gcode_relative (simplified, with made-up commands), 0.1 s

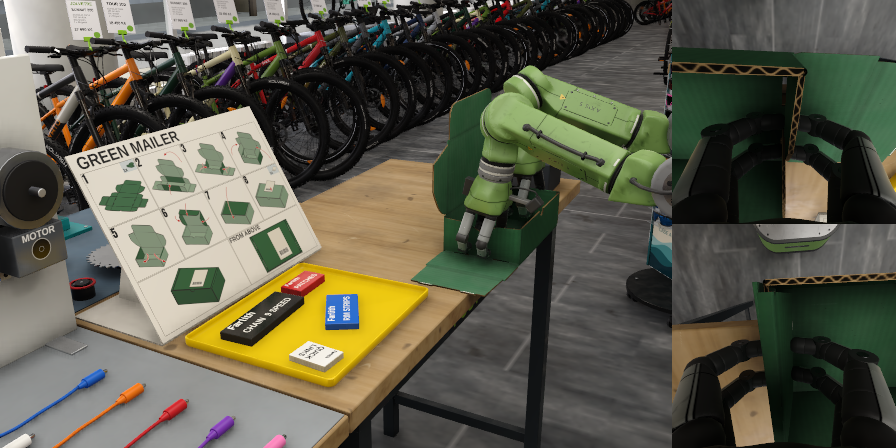R 521 -93 859, 1 0 -100, 4 100 0, 15, tips 18 -18 128, 18 13 130, -18 14 132, -18 -16 127. L 532 119 849, 18 0 -98, 0 100 0, 0, tips 18 8 130, 18 -6 130, -18 -7 130, -18 7 130. Base. Camera 106 1263 1341, 51 -80 -34, -85 -52 -4

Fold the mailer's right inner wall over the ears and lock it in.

T1 G91 G1 X0.0 Y0.0 Z0.0 A0.0 B0.0 C0.0 S33.2
T1 M100 (thumb) 0.5 -3.5 0.5
T1 M100 (index) 0.0 4.2 -0.3
T1 M100 (middle) 0.0 3.6 -0.9
T1 M100 (ring) 0.0 -3.4 0.7
